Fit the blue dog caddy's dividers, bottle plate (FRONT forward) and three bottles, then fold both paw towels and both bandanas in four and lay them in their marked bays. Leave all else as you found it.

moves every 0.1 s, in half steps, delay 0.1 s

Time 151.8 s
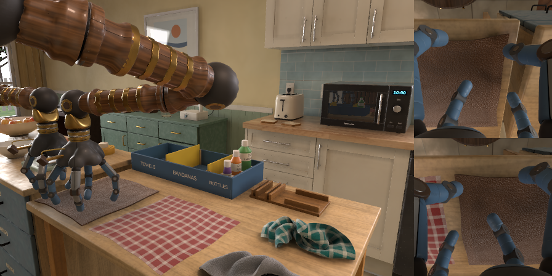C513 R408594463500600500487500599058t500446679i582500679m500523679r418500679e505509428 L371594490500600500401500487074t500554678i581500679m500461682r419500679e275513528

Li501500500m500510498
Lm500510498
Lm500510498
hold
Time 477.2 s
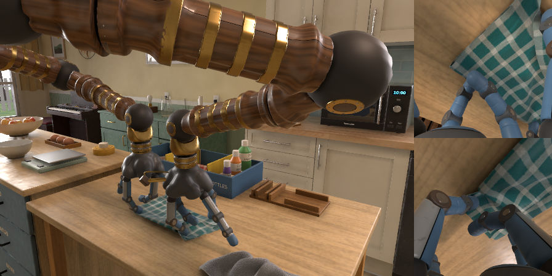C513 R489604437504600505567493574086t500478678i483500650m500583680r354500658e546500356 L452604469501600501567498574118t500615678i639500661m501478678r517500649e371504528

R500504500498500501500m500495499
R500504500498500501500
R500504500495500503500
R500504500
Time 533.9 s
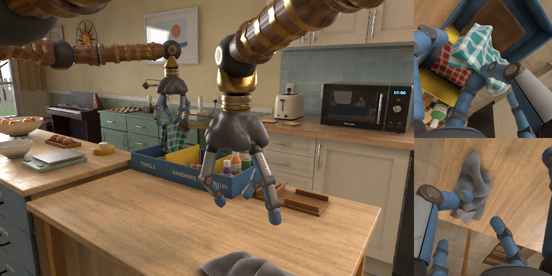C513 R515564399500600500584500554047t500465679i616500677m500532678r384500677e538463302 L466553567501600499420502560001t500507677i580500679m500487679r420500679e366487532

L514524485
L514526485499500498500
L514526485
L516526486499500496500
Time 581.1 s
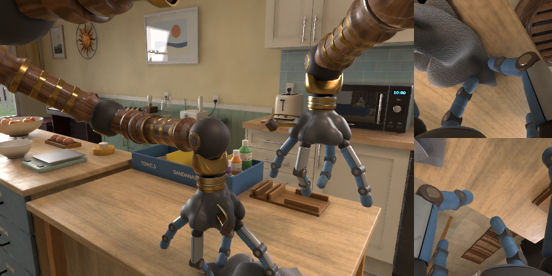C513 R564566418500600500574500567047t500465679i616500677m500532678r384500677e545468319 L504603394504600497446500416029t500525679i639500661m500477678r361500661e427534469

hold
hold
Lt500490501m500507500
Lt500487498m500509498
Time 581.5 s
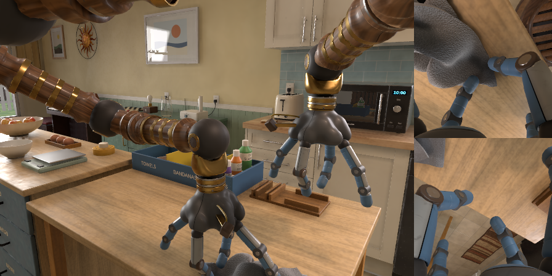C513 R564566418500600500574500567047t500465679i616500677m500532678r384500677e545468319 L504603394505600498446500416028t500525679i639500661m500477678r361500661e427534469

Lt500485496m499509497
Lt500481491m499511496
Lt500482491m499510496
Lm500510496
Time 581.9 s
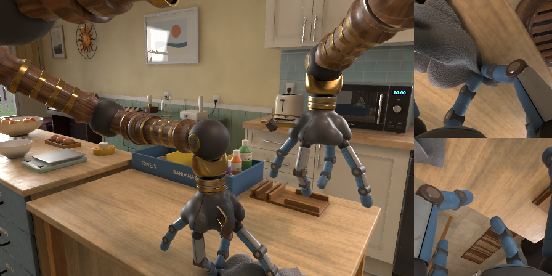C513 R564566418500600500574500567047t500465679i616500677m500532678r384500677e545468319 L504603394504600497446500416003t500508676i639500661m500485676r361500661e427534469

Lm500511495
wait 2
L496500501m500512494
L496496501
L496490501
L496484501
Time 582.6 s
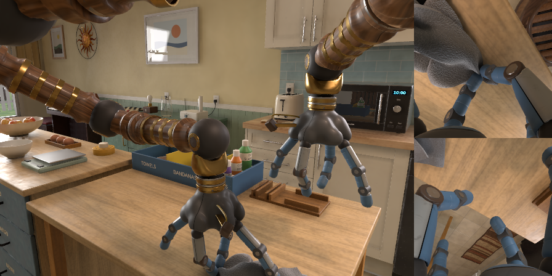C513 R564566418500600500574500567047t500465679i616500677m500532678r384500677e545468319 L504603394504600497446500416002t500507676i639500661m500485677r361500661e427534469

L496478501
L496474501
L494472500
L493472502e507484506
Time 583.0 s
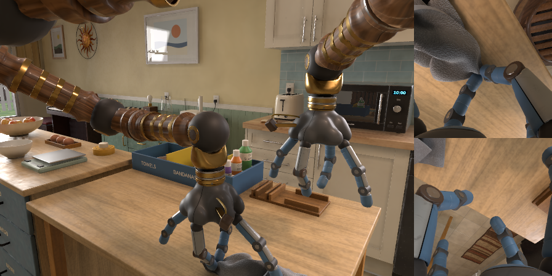C513 R564566418500600500574500567047t500465679i616500677m500532678r384500677e545468319 L504599394504600497446500416002t500507676i639500661m500485677r361500661e427533470

L495472505
L492472506
L487472511500502500500
L482472520500504500500
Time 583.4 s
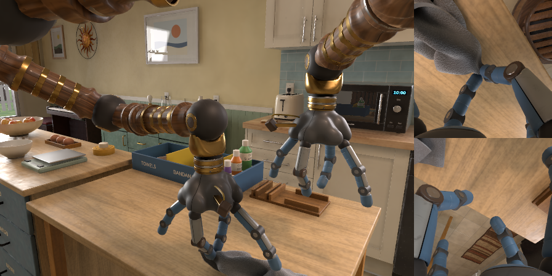C513 R564566418500600500574500567047t500465679i616500677m500532678r384500677e545468319 L503593395504600497446500416002t500507676i639500661m500485677r361500661e427531472

L476474527499506502500
L473476532501506502500
L470478534501506502500e488488530
L471478532501506502500
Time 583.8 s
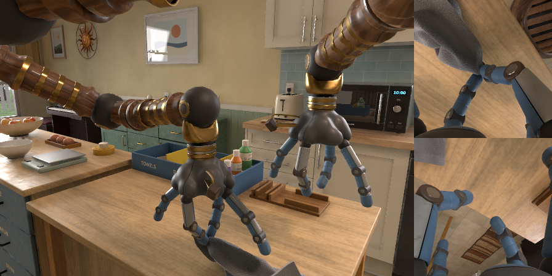C513 R564566418500600500574500567047t500465679i616500677m500532678r384500677e545468319 L498587401504600497443500418002t500507676i639500661m500485677r361500661e423529479

L471478532501508502500
L470480534501508502500
L470480534501506502500
L470480534503506503500e487486527
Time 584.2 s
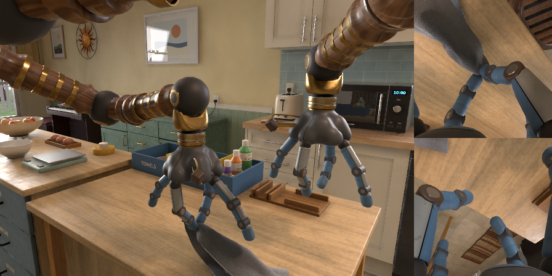C513 R564566418500600500574500567047t500465679i616500677m500532678r384500677e545468319 L493583408503600498439500421002t500507676i639500661m500485677r361500661e420528485

L470478534503506503500e493466535
L473478532501506502500e494456540
L476480529501506502500e491468533
L477484525501506502500e488484522
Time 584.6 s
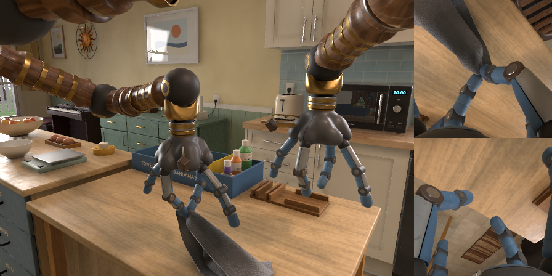C513 R564566418500600500574500567047t500465679i616500677m500532678r384500677e545468319 L486578416501600500435501424002t500507676i639500661m500485677r361500661e416521494

L481488518e490492514
L489492511499502502500
L495496505
hold
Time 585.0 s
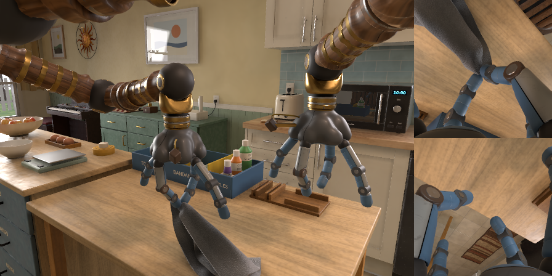C513 R564566418500600500574500567047t500465679i616500677m500532678r384500677e545468319 L483576420500600499433500426002t500507676i639500661m500485677r361500661e414520497

hold
L496498499
hold
hold
L495496503
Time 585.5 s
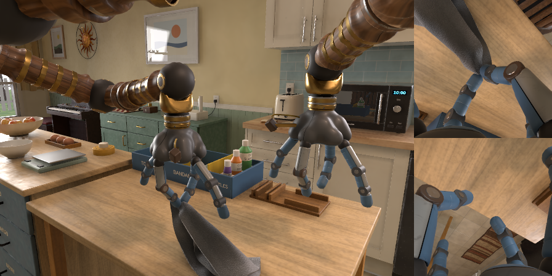C513 R564566418500600500574500567047t500465679i616500677m500532678r384500677e545468319 L483576420500600500433500426002t500507676i639500661m500485677r361500661e414520497

L492492508
L485486517500502500500e494474521
L479480525500504500500e491454533
L475476533500506500500e483462535
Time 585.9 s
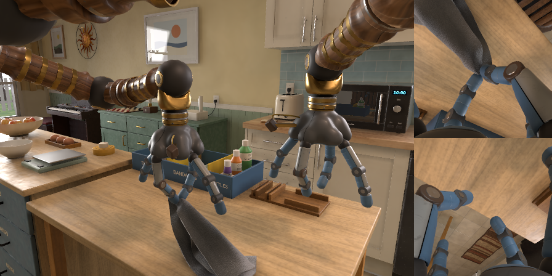C513 R564566418500600500574500567047t500465679i616500677m500532678r384500677e545468319 L481574423500600500432500427002t500507676i639500661m500485677r361500661e413515501

L472474534500506500500e475480531
L472474536500506500500e474488526
L472474536499506502500e472488528
L472474536499506502500e472484528
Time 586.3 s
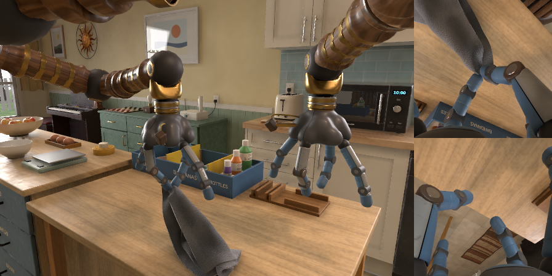C513 R564566418500600500574500567047t500465679i616500677m500532678r384500677e545468319 L475568431500600500428500431002t500507676i639500661m500485677r361500661e406512508

L474472537500504500500e475464531
L474472537500506500500e474446537
L471474538e470456534
L470474536499506502500
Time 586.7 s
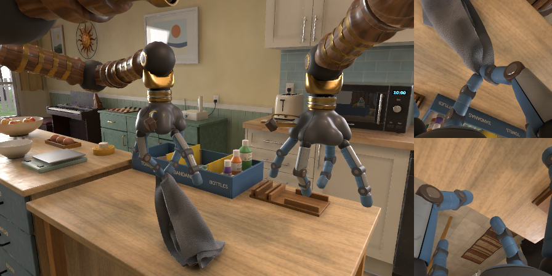C513 R564566418500600500574500567047t500465679i616500677m500532678r384500677e545468319 L470563440500600500426500433002t500507676i639500661m499485677r361500661e399503516

L472472536499506502500
L474472537500506500500
L472474536500506500500
L475476533
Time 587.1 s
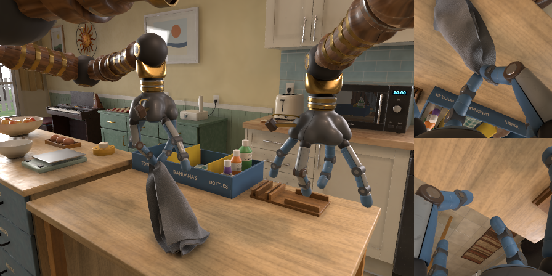C513 R564566418500600500574500567047t500465679i616500677m500532678r384500677e545468319 L464557448500600499422500437002t500507676i639500661m499485677r361500661e391500521

L478480527502504501500
L485486519
L489492510499502502500e492490506
L493496504
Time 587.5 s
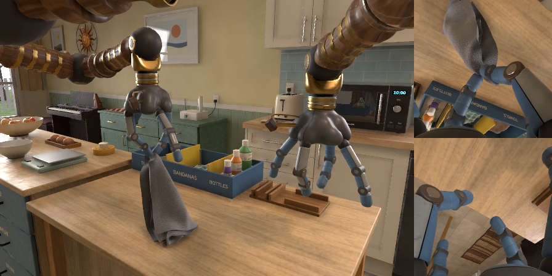C513 R564566418500600500574500567047t500465679i616500677m500532678r384500677e545468319 L461554452500600499421500439002t500507676i639500661m499485677r361500661e387498524

hold
hold
hold
hold
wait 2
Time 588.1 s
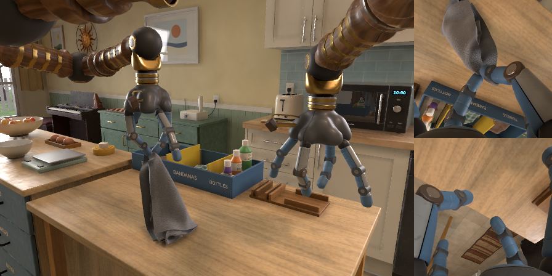C513 R564566418500600500574500567047t500465679i616500677m500532678r384500677e545468319 L461554452499600499421499439002t500507676i639500661m499485677r361500661e387498524

Li489500508
Li488500508
Li485500509
Li485500508
Li485500507
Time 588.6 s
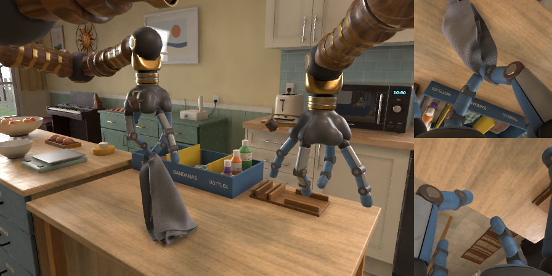C513 R564566418500600500574500567047t500465679i616500677m500532678r384500677e545468319 L461554452499600499421499439002t500507676i623500671m499485677r361500661e387498524

Li484500507
Li484500506
Li484500505
Li484500504
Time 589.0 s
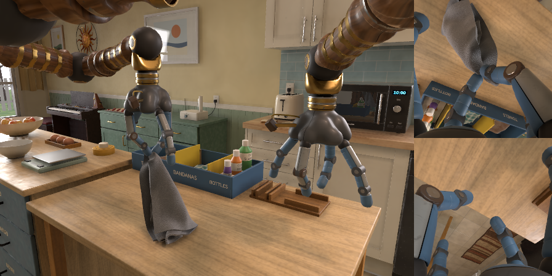C513 R564566418500600500574500567047t500465679i616500677m500532678r384500677e545468319 L461554452499600499421499439002t500507676i604500679m499485677r361500661e387498524

Li487500503
Li490500502
Li492500500
Ri508500495m500503501r493500495 Li494500500
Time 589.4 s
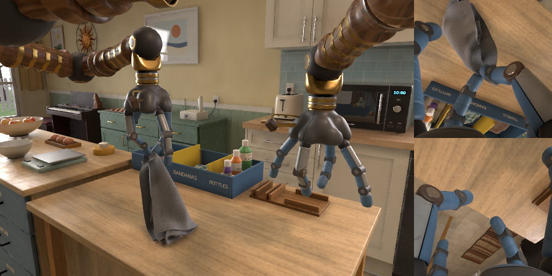C513 R564566418500600500574500567047t500465679i616500677m500532678r384500677e545468319 L461554452499600499421499439002t500507676i591500682m499485677r361500661e387498524

Ri509500495r492500495 Li495500499
Ri509500494r491500495 Li495500499
Ri510500494m500501500r489500493 Li495500499
Ri509500494r490500493 Li494500499
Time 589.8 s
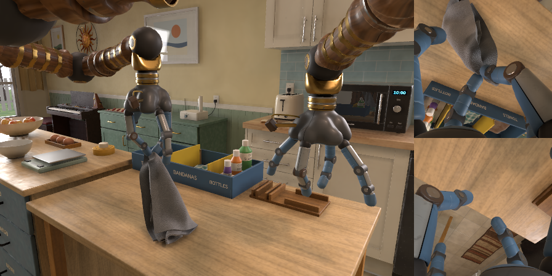C513 R564566418500600500574500567050t500465679i626500671m500534679r375500671e545468319 L461554452499600499421499439002t500507676i583500681m499485677r361500661e387498524

Ri510500493r491500494 Li494500499
Ri509500493r490500493 Li495500499
Ri507500494r493500494 Li495500499
Rr495500496 Li497500499
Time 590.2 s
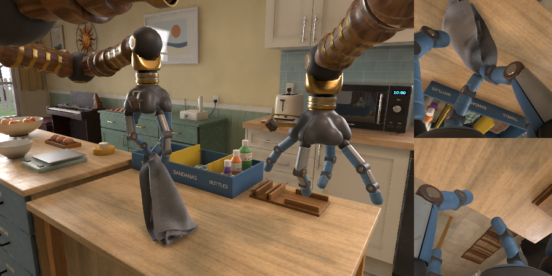C513 R564566418500600500574500567050t500465679i637500663m500534679r363500663e545468319 L461554452499600499421499439002t500507676i576500679m499485677r361500661e387498524

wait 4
R496496499
hold
hold
hold
R493498502500502500500 L495500503
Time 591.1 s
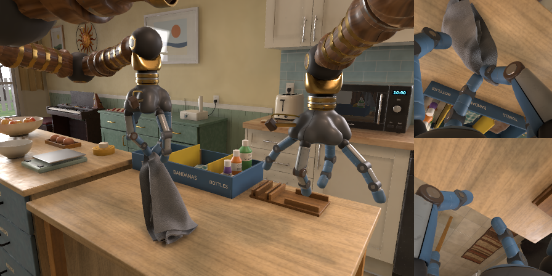C513 R563566418500600500574500567050t500465679i638500662m500534679r361500661e545468319 L461554452499600499421499439002t500507676i575500679m499485677r361500661e387498524

R487498503500508500500 L493502504
R478496506500516500500 L488508507
R470496511500524500500 L483514510
R463498515500530500500e505496520 L480516513
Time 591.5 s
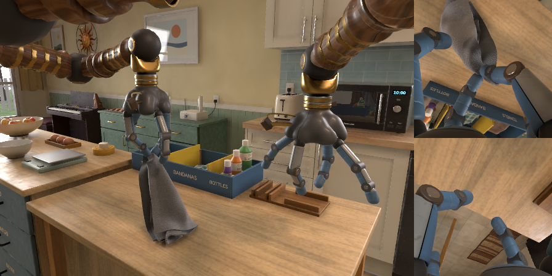C513 R561566419500600500580500561050t500465679i638500662m500534679r361500661e545468319 L460555454499600500421499439002t500507676i575500679m499485677r361500661e385498525

R458498518500534500500 L479518515
R456498517500534500500 L479520517
R457500515500536500500 L477522515
R457498515500536500500 L477520515
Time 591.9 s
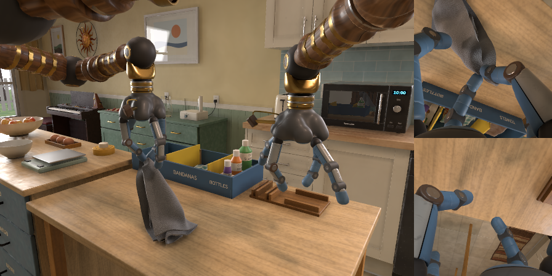C513 R551566424500600500594500535050t500465679i638500662m500534679r361500661e546467323 L455561458500600499421499439002t500507676i575500679m499485677r361500661e378502526

R457498515500534500500e505502526 L477520515
R456498517500534500500e505498526 L479520515
R458498518500536500500 L479520515
R459500516500534500500 L479522515
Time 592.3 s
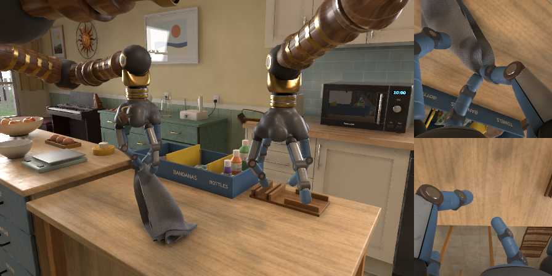C513 R542566427500600500600500508050t500465679i638500662m500534679r361500661e547467327 L451565461500600499421499439002t500507676i575500679m499485677r361500661e372505528

R459500516500534500500 L482522514
R457502514500536500500 L484522512
R459502514500536500500e504506526 L482524512e479506503
R461502515500534500500e504504530 L482524512500498500500
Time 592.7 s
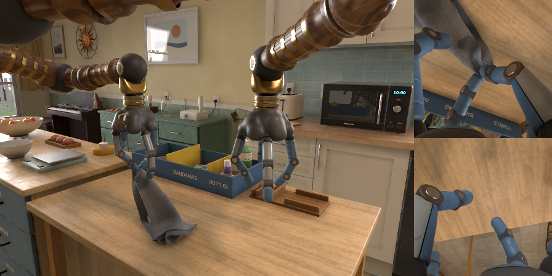C513 R535567430500600499599500484050t500465679i638500662m500534679r361500661e547468330 L448570464499600499421499439002t500507676i575500679m499485677r361500661e367507528

R461502515500534500500e504508524 L484524512
R459504514502534501500e503512528 L485526509500498500500
R461504515500534500500 L487526509
R462504513500536500500 L487526511502498499500
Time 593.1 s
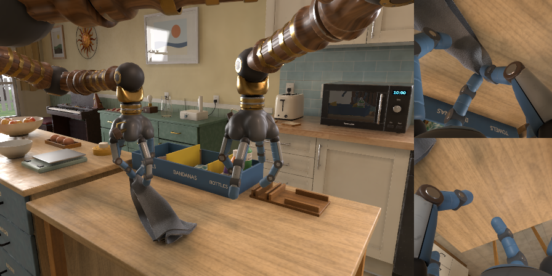C513 R526568434500600500590500455050t500465679i638500662m500534679r361500661e548469337 L445577467499600499422499438002t500507676i575500679m499485677r361500661e362509528

R462508513500536500500 L485530509501496498500
R461504515500534500500 L487526509
R461504515500534500500e503512528 L487526509500498500500
R461506515502534501500e502510532 L487526509
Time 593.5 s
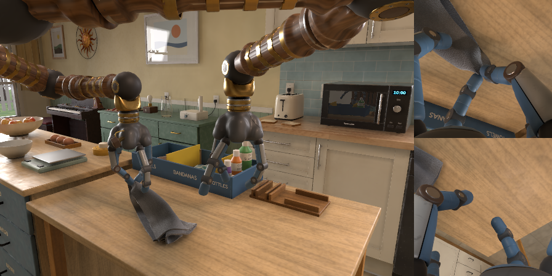C513 R519569437500600499576500435050t500465679i638500662m500534679r361500661e549472341 L443582469500600500423500436002t500507676i575500679m499485677r361500661e358512528

R463506513500532500500 L488526507500498500500
R475502508501522498500 L492516506
R484502504500510500500 L494510500
R493498502500506500500 L496502501
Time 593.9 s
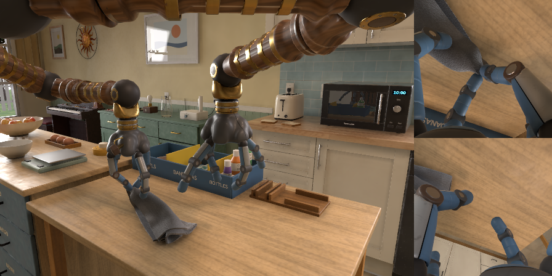C513 R512571440500600499561499421050t500465679i638500662m500534679r361500661e549473346 L441587470500600500424500435002t500507676i575500679m499485677r361500661e355514527

R494498500500504500500
R494498500502504501500 L498502501
R491500502e499524502
R486500507e498574499 L496502501
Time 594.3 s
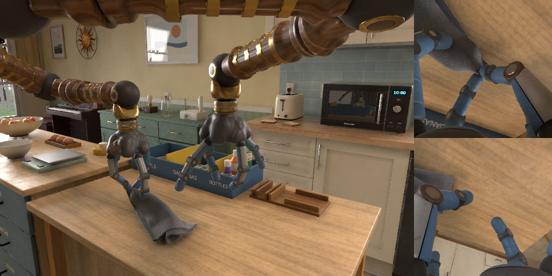C513 R511571440500600500559500419050t500465679i638500662m500534679r361500661e549476346 L441588470500600500424500435002t500507676i575500679m499485677r361500661e354515527

R483500508e491624496 L496502501e501500502
R488500507501502498500e481644495 L496502501
R493500502501504498500e470646496 L496504499
R497500495498508499500e461644498 L496504499500498500500
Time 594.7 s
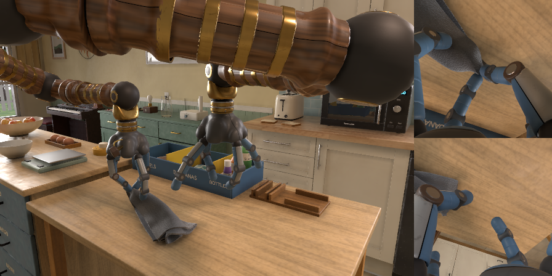C513 R509571442500600501558501419050t500465679i638500662m500534679r361500661e547496344 L441589471500600500424500435002t500507676i575500679m499485677r361500661e354515528

R500500492498510499500e462614502 L496502501
R495502497499510498500e475566508 L495504503
R491500502499508498500 L496504501
hold
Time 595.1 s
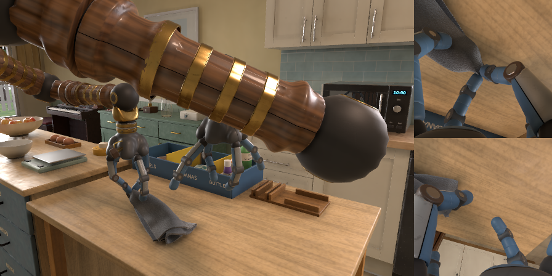C513 R509571441500600500552500414050t500465679i638500662m500534679r361500661e540521343 L441590471500600500424500435002t500507676i575500679m499485677r361500661e353516528

L498500499
hold
hold
R497498497500496500500
R494498498500492500500
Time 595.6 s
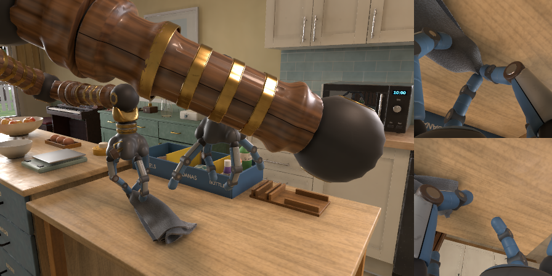C513 R509571441500600500552500414050t500465679i638500662m500534679r361500661e540520344 L441590471500600500424500435002t500507676i575500679m499485677r361500661e353516528

R494498498500484500500 L498498501499500498500
R494500498500474500500 L498498501497500495500
R493498496500468500500 L496496499497498495500
R493498496500466500500 L496496499497498495500
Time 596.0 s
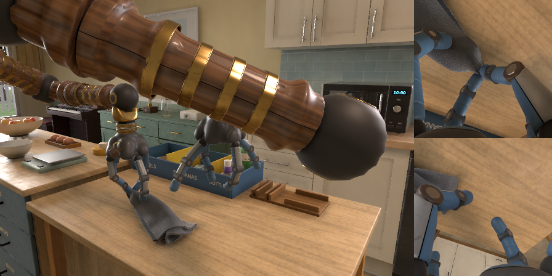C513 R508571441500600500564500423050t500465679i638500662m500534679r361500661e541519344 L441590471502600498424500434002t500507676i575500679m499485677r361500661e351516528

R495498497500466500500 L496496499495500495500
R494498498500466500500e508482502 L496496501495500497500
R492498498500464500500 L496496501497498497500
R492498498500464500500 L498496499497498495500
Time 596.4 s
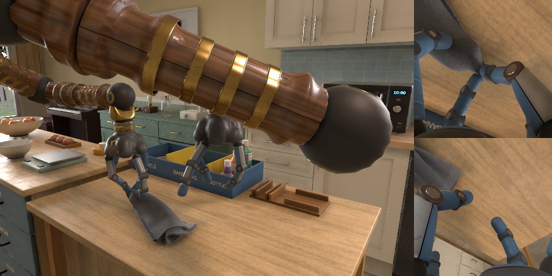C513 R507571440500600500582500443050t500465679i638500662m500534679r361500661e542515343 L440589471505600495425501434002t500507676i575500679m499485677r361500661e347517527

R493498496500464500500 L498496499497500495500
R493498496500464500500 L496496501497500495500
R493498496500466500500 L496498499495498495500
R493498496500466500500e506484502 L496498499495498495500
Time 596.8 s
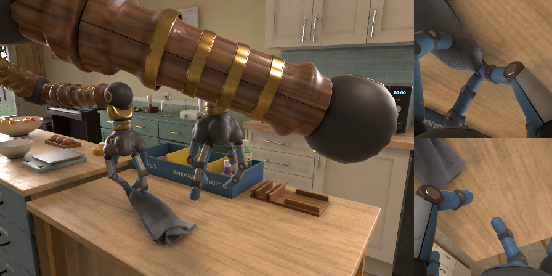C513 R506571440500600500595499468050t500465679i638500662m500534679r361500661e543513343 L440589471509599493426502433002t500507676i575500679m499485677r361500661e343519527

R493498496500464500500e508480502 L496496501497500495500
R493500496500464500500e505484503 L498496499497500495500
R491500496500466500500e503490503 L498496499495500495500
R492498498500466500500e505486503 L498496499495498495500
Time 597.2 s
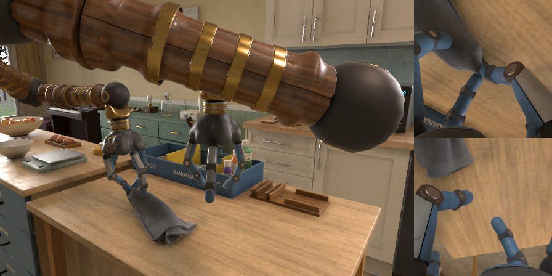C513 R505571439501600500600499495050t500465679i638500662m500534679r361500661e544509343 L440588471512599490426503433002t500507676i575500679m499485677r361500661e339520527

R492498498500464500500 L496496499497498495500
R491498496499464502500 L496496501497500495500
R491500496499464502500 L496498501497500495500
R491500496500466500500 L498498499497498497500
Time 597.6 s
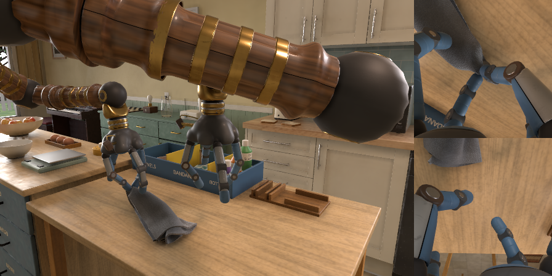C513 R504571438500600500597500523050t500465679i638500662m500534679r361500661e545507343 L440587471516598488427504432002t500506676i575500679m499485677r361500661e335521526

R489500495500466500500 L498496499497498497500
R489500493500464500500 L498496499497500495500
R489500493500464500500e505482505 L496496499497500495500
R491500496500466500500 L496496499497498497500
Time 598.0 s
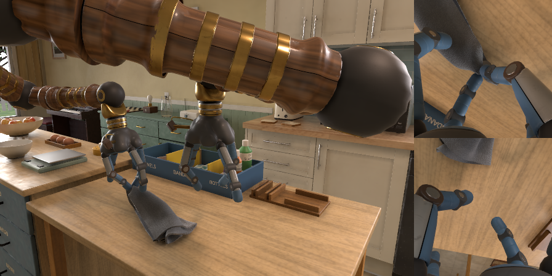C513 R502572437500600500589500545050t500465679i638500662m500534679r361500661e545506343 L440587471519597486427504432002t500506676i575500679m499485677r361500661e333522525

R489500495500466500500 L498496499495498497500
R489500495500464500500 L498498499
R489500495500464500500 L496498501497500495500
R489502495500468500500 L496496499497500495500
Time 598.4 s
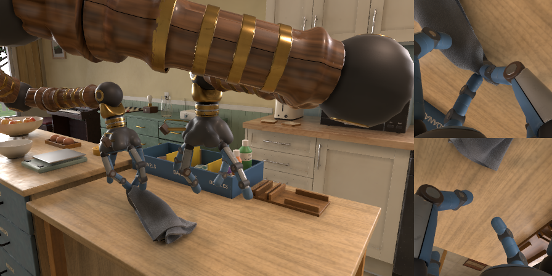C513 R500572436500600500571500571050t500465679i638500662m500534679r361500661e546502343 L440587471521596483428504431002t500506676i575500679m500485677r361500661e329524524

R491500496500480500500
hold
hold
hold
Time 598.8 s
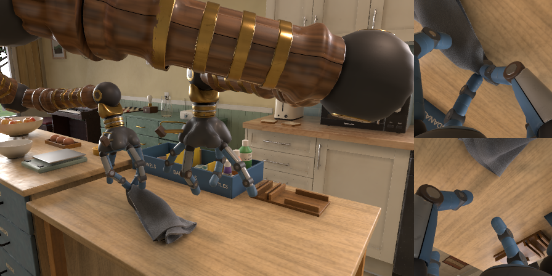C513 R499572436500600500562500579050t500465679i638500662m500534679r361500661e546501343 L440586471523596482428504431002t500506676i575500679m500485677r361500661e328524524

hold
R495500497500486500500 L498498499499500498500
R491500496500470500500e502486507 L498496499497498497500
R487500494500464500500e505482505 L496496499497498497500
R487502494500464500500 L496498501497500495500
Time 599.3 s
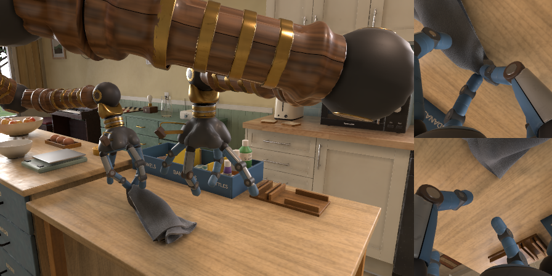C513 R498573435500600500550500587050t500465679i638500662m500534679r361500661e547499344 L440586471524595481429504430002t500506676i575500679m500485677r361500661e326525523

R487502494500464500500 L498498499497500495500
R489500495500464500500 L498496499497498495500
R489500495500464500500 L498496499497498497500
R489502495500464500500 L498498499497500497500
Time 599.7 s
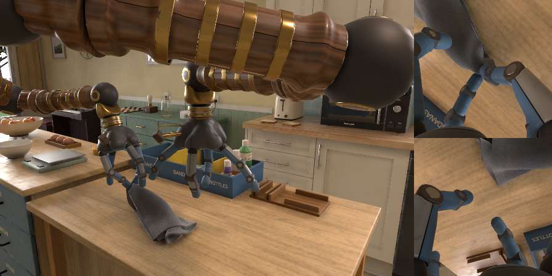C513 R496573435500600500527500596050t500465679i638500662m500534679r361500661e547498344 L440585472527594479429505429002t500506676i575500679m500485677r361500661e323526522

R487502494500464500500 L498498499497500497500
R486502496500464500500 L496498499497500497500
R485502496500466500500e503484513 L496496499499500498500
R483502495500466500500 L498496499499498498500
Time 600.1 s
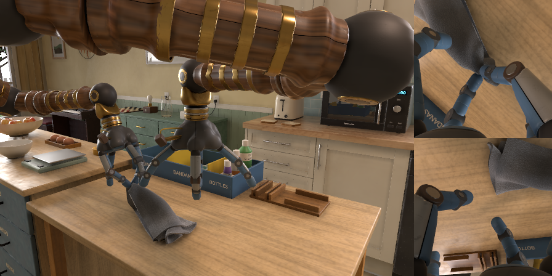C513 R493574434500600500496500600050t500465679i638500662m500534679r361500661e548495346 L440585472529593477430504429002t500506676i575500679m500485677r361500661e320527521

R483502495500464500500
R483504495500464500500 L498498499499500498500
R482504497500464500500 Le496496501
R482504497500466500500 L496498499
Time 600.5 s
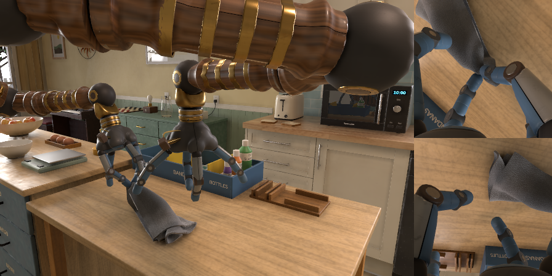C513 R490575433500600500469500595050t500465679i638500662m500534679r361500661e548493348 L440585472531592476430505429002t500506676i575500679m500485677r361500661e319527521

R482504497500466500500 L496498499499500498500
R482504497500464500500
R480502497500464500500 L499498498
R482502497500464500500 L499496498498498499500
